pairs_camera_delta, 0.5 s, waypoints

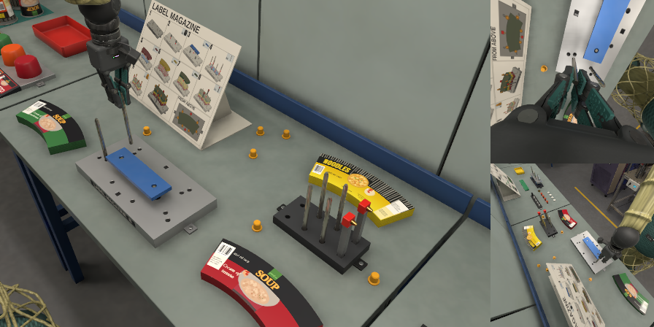R -309 -163 1089, -1 76 65, -72 45 -53, 9. Base. Camera 784, 1 -76 -65

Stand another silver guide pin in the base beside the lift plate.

position x=-1 y=+8 z=+7 rotation rx=+0.1 ry=-0.1 rz=+0.1 grip=-9 | base forward=+0 left=+0 turn_left=+0.0
